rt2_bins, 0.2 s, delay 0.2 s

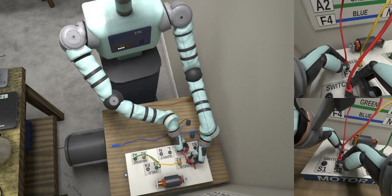R 568 143 918, 32 52 -79, 89 -46 6, 0, tips 19 32 104, 13 48 106, 5 38 53. L 631 136 924, 7 -63 -77, -100 -5 -5, 0, tips 15 -32 104, 13 -49 106, 6 -38 53. Base. Camera 629 -111 2032, -33 12 -94, 30 96 2

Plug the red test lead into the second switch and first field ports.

0 128 128 132 128 128 128 253 128 100 145 121 156 148 128 128 128 128 128 134 128 128 128 255 125 156 146 121 99 148 128 128 128 128 128 128
